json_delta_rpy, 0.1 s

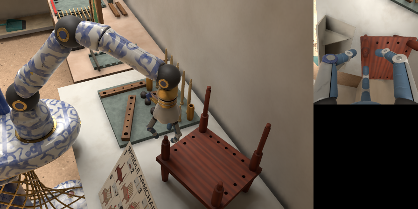R 499 -292 288, -1 1 -100, 99 -17 -1, 51, tips 0 -34 147, 30 17 147, -29 17 147. Base. Camera 222 -918 1064, 26 68 -68, 93 -37 -1

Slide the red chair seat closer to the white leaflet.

{"arm": {"position": {"x": -0.1, "y": 0.2, "z": -13.3}, "grip": 0.33, "thumb": {"thumb_x": 0.0, "thumb_y": 3.2, "thumb_z": 0.0}, "index": {"index_x": -2.5, "index_y": -1.9, "index_z": -0.2}, "middle": {"middle_x": 3.3, "middle_y": -2.3, "middle_z": -0.1}}}
